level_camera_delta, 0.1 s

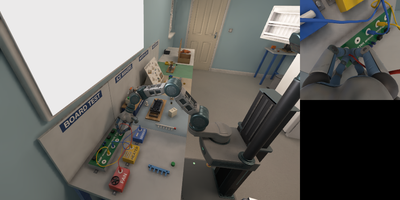R -196 752 686, -38 85 -37, -92 -39 6, 5, tips 0 -12 156, 11 0 156, 0 12 157, -13 0 157. Base. Camera 824, 1 57 82, 100 -2 0

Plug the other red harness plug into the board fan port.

R500501500500500499495t500512490i478500482m500477482r524500481 B500500500
